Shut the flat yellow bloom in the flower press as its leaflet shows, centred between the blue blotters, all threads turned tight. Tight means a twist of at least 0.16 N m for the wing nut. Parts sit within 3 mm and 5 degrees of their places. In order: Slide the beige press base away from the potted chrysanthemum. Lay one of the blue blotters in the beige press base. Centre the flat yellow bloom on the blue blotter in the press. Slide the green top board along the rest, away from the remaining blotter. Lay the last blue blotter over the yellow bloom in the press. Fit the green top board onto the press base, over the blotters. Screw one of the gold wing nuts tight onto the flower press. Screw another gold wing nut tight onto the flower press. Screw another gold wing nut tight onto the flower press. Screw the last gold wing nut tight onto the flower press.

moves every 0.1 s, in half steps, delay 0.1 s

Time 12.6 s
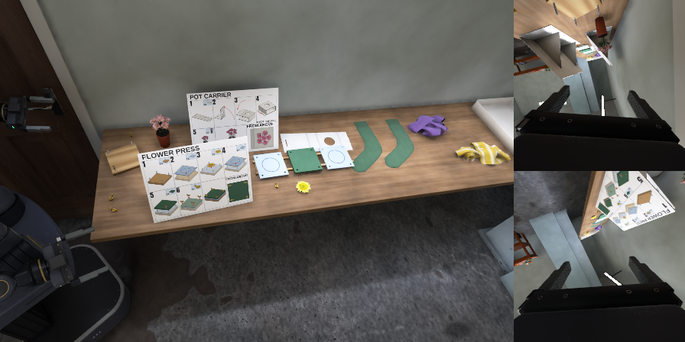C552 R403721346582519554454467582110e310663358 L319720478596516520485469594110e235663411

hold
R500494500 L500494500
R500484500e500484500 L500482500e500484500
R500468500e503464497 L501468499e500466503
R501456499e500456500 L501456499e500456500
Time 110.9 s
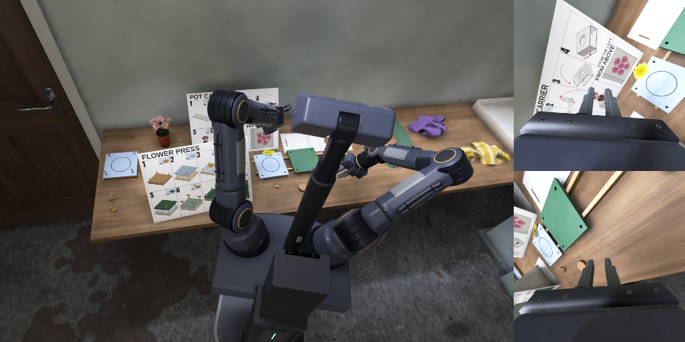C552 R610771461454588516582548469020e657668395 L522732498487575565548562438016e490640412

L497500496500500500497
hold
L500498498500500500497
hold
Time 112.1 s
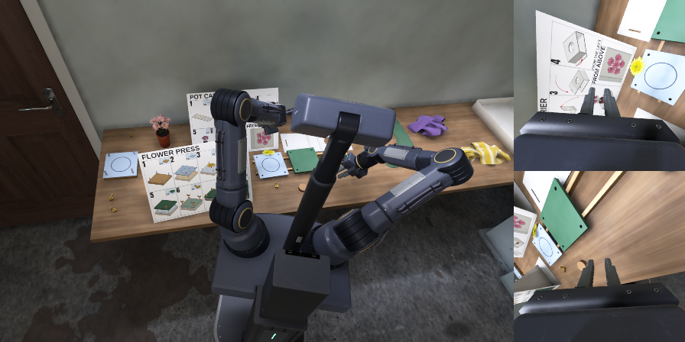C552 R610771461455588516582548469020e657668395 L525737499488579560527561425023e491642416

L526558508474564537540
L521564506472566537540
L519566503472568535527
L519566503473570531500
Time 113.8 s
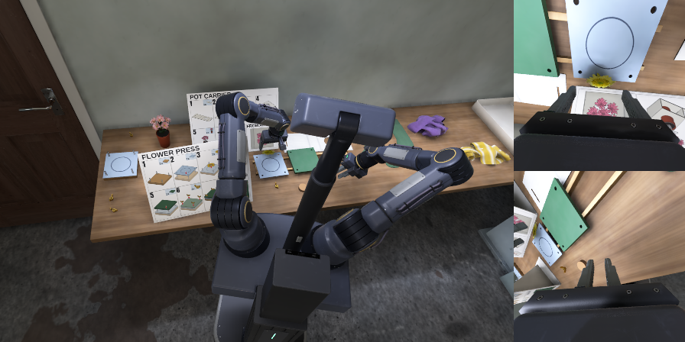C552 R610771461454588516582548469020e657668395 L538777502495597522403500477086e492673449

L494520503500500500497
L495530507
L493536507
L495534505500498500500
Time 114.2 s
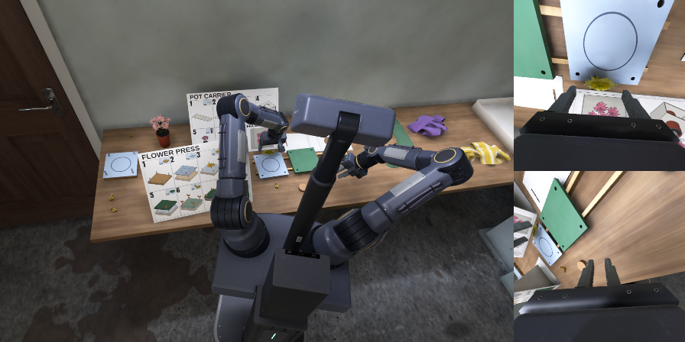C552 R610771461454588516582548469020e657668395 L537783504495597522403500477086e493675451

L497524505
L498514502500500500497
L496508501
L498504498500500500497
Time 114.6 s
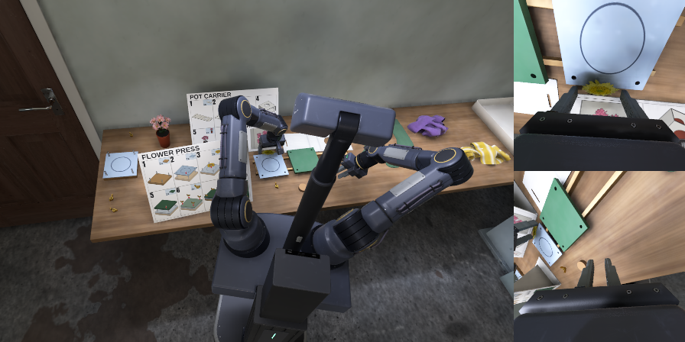C552 R610771461454588516582548469020e657668395 L537787505495598521403500477080e494679453

hold
hold
L498498498502500500497
hold
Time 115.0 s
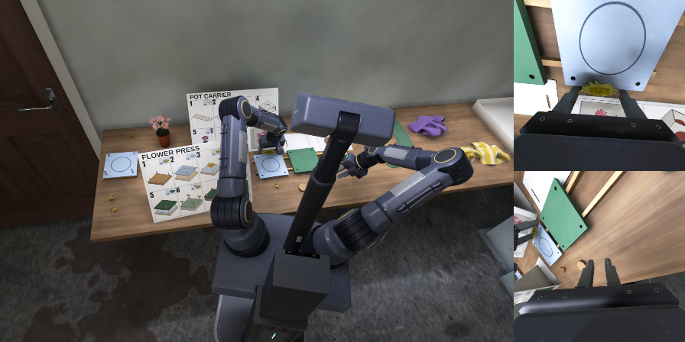C552 R610771461454588516582548469020e657668395 L537788505495598521403500477074e494680453

L498498498500500500497
hold
L500498498500500500497
hold
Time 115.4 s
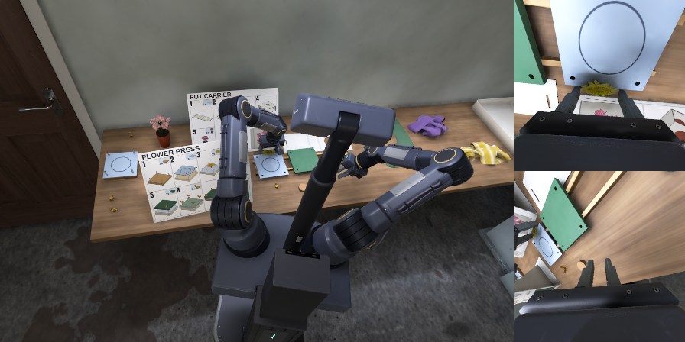C552 R610771461454588516582548469020e657668395 L536788505495597522403500477068e494680453

L500498498500500500497
hold
hold
hold
L498492498
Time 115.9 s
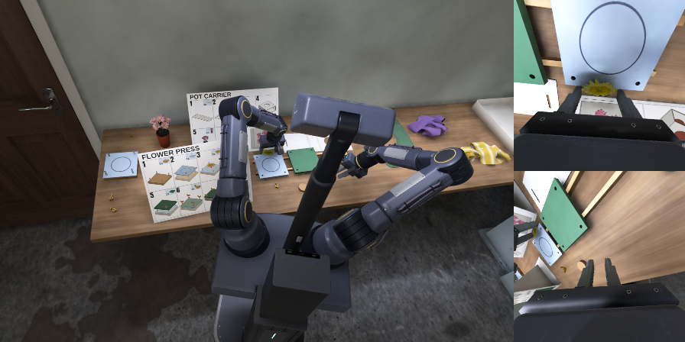C552 R610771461454588516582548469020e657668395 L537788505494597522403500477066e494680453

L497482496500498498497
L499464494502492498509
L499446494503482495497
L497424496506462491500
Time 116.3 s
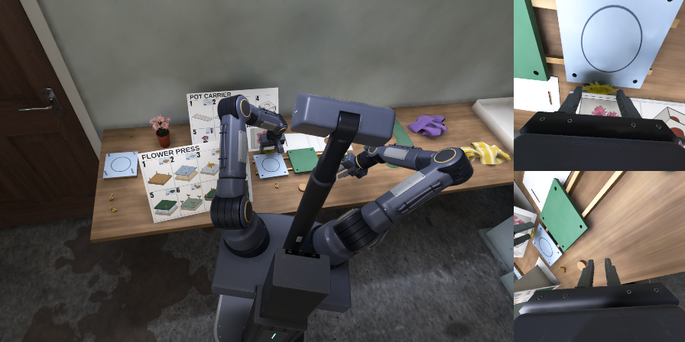C552 R610771461454588516582548469020e657668395 L537784504495597522403501474064e493677452

L491406497508444486500
L482398499509432482497e478442457
L474396501509428480500
L480434502506452487497
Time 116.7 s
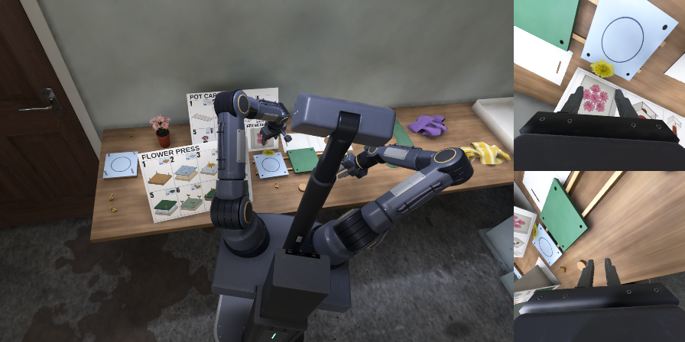C552 R610771461454588516582548469020e657668395 L535765504495597526421512440059e490665444

L492478499
L498500500500498500497
hold
L500500498500500500497
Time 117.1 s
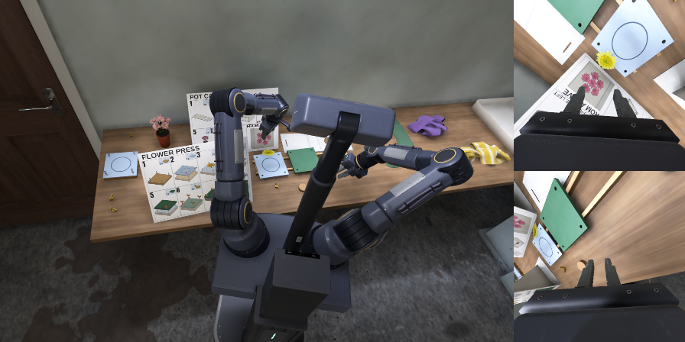C552 R610771461454588516582548469020e657668395 L533757504495596527436518425053e488660440

hold
L498498498500500500497
L498498498
L498498498500500500497
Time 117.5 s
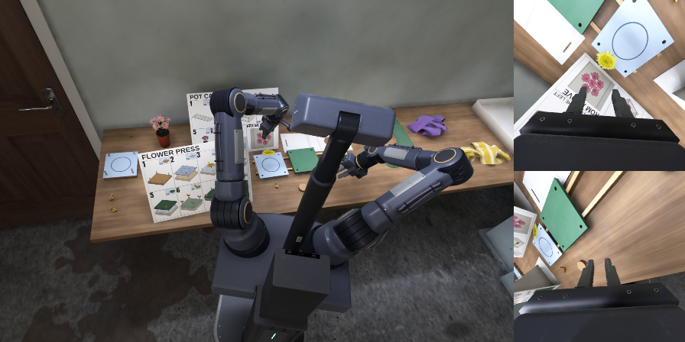C552 R610771461454588516582548469020e657668395 L533757504495596527437518425047e488660440

hold
L500498498500500500497
hold
L500500498500500500497
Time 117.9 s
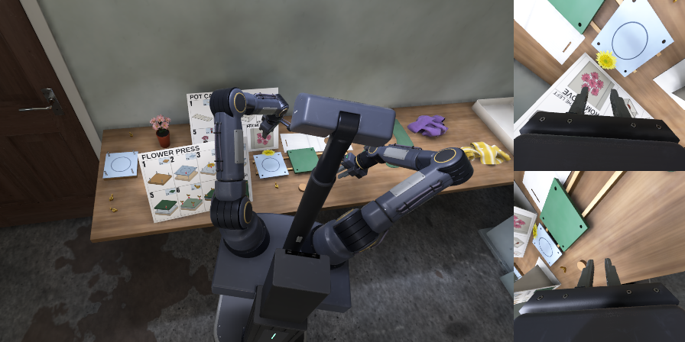C552 R610771461454588516582548469020e657668395 L533756504495596527437517425041e488660440

L498500498
L498498498502500500497
hold
L498498498500500500497
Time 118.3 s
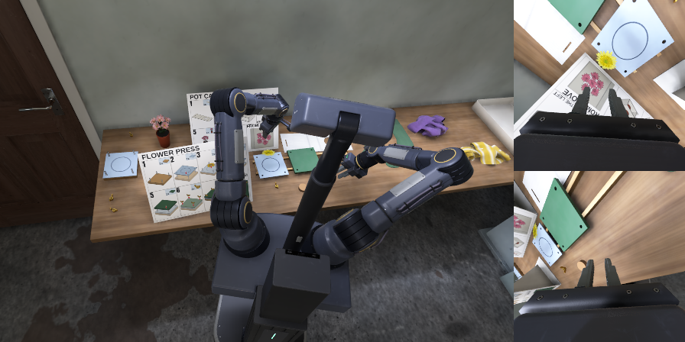C552 R610771461454588516582548469020e657668395 L533757504495596527437518425035e488660440

hold
L500500498500500500497
hold
L500498498500500500497
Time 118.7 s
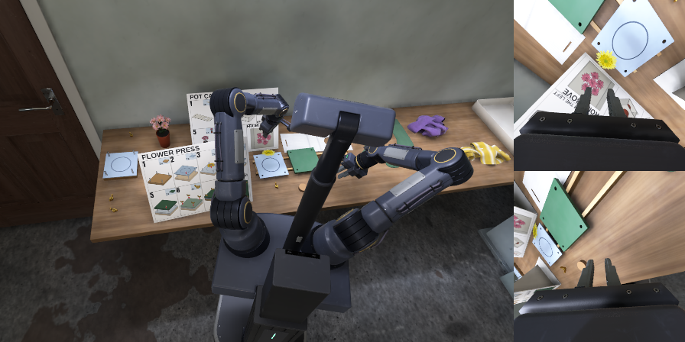C552 R610771461454588516582548469020e657668395 L533757504495596527437518425029e489660440

L498498498
L498498498500500500497
hold
L498498498500500498497
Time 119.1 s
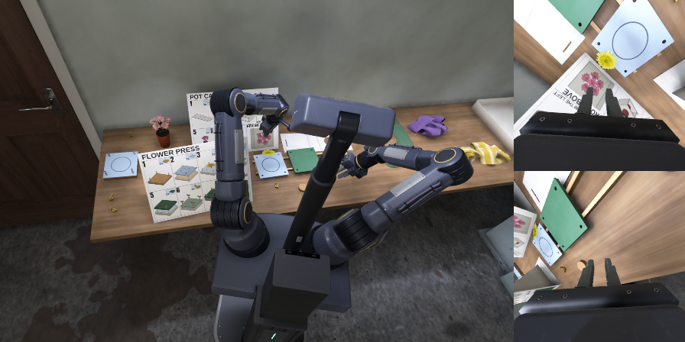C552 R610771461454588516582548469020e657668395 L533757504495596527437517425023e489660440

hold
L500500498500500500497
L500500498
L498498498500500500497
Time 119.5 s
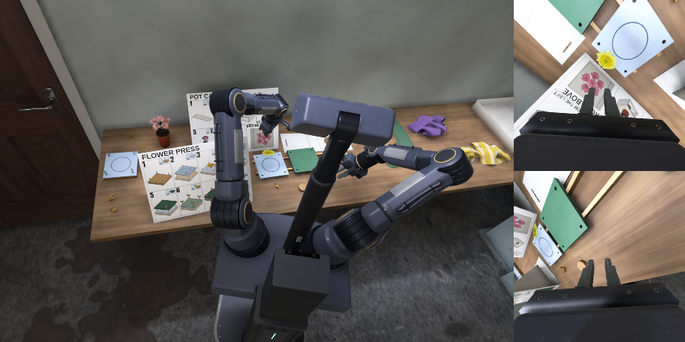C552 R610771461455588516582548469020e657668395 L533757504495596527437518425017e488660440

L498498498
L500498498502500500497
hold
L498498498500500500497
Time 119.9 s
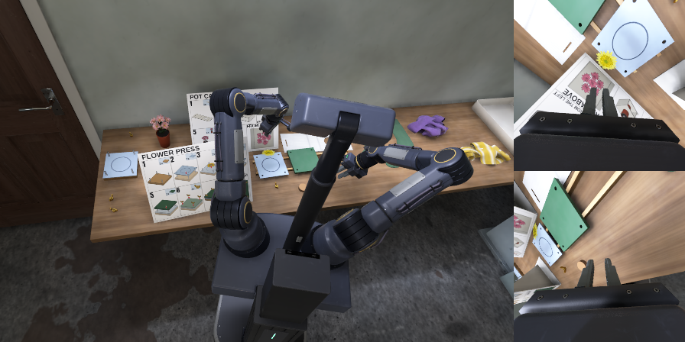C552 R610771461454588516582548469020e657668395 L533757504495596527437518425011e488660440

hold
L500504498500504500540
L503514495499514504540
L505530493495526507540
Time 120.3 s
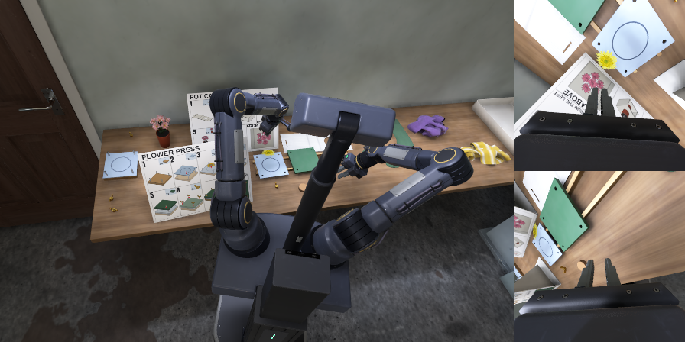C552 R610771461454588516582548469020e657668395 L533757505495596527436518425006e488660440

L511554492494546511540
L515574491493562516540
L516574489493564516540
L513560492494554513532
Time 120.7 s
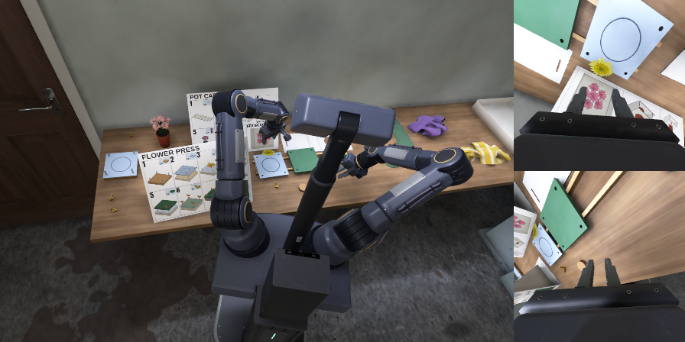C552 R610771461455588516582548469020e657668395 L535768503495597524414508450054e490667445

L507538493495536509500
L503520495499518504500
hold
hold
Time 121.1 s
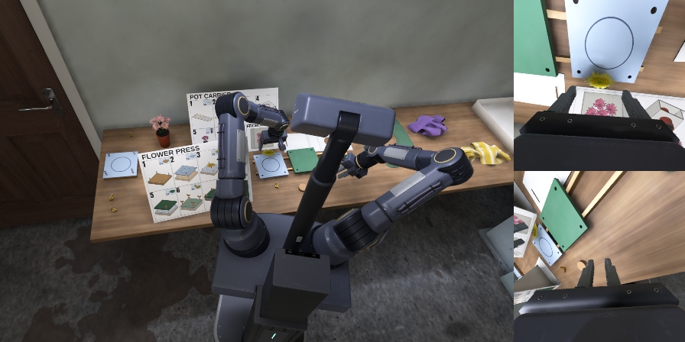C552 R610771461455588516582548469020e657668395 L537778502495597522403500476086e492673450

L498498498500500500500
hold
hold
L498508500
L497518505500500500497
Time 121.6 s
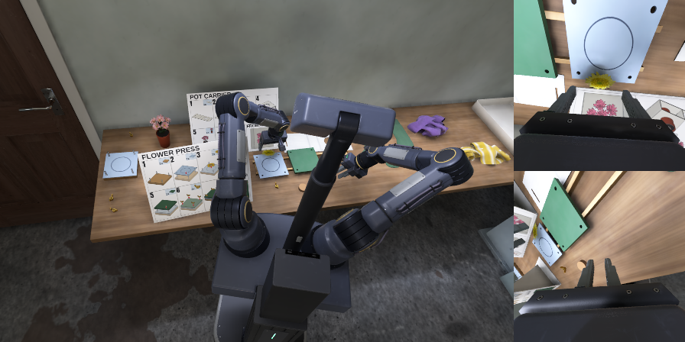C552 R610771461454588516582548469020e657668395 L537778502495597522403500477086e492673450

L495526507
L495532507
L495530505502498500497
L496522503
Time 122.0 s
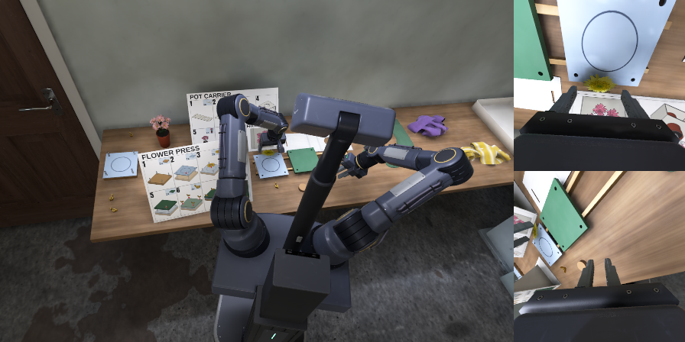C552 R610771461454588516582548469020e657668395 L537784504495597522403500477083e493677452

L498514502502500500497
L498508500
L498504498
hold
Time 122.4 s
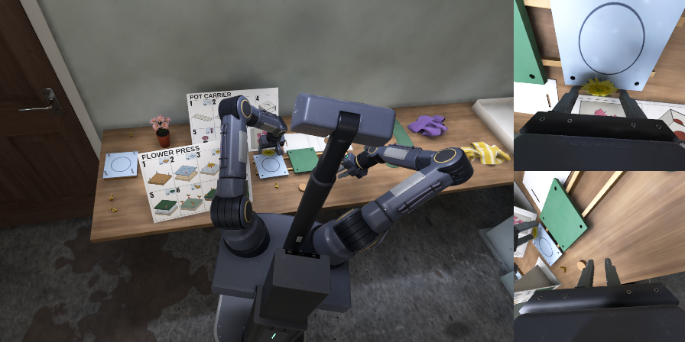C552 R610771461454588516582548469020e657668395 L536788504494597523403500476077e494679453

hold
L500498498500500500497
hold
L500498498500500500497
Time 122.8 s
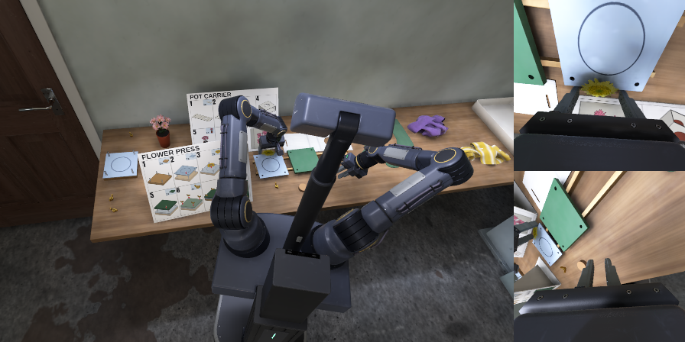C552 R610771461454588516582548469020e657668395 L536788504494597523403500476074e494679453

hold
L498498500500500500497
hold
L498500498500500500497
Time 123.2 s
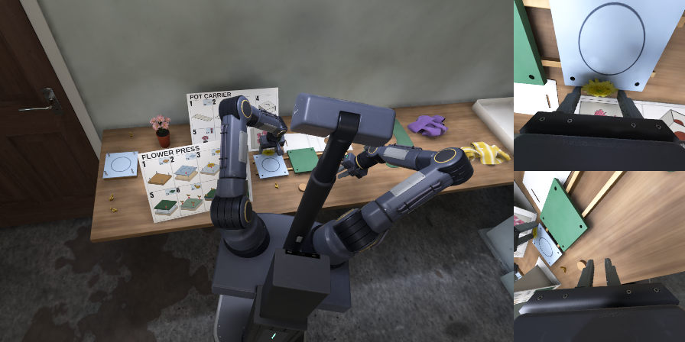C552 R610771461454588516582548469020e657668395 L536788505494597523403500476068e494679453

hold
hold
L500498498500500500497
hold
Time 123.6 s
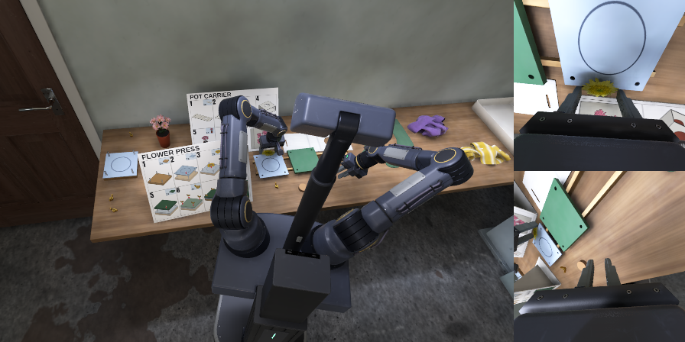C552 R610771461454588516582548469020e657668395 L536788505494597523403500476066e494679453

hold
hold
L499498496
L499496494
L499492492
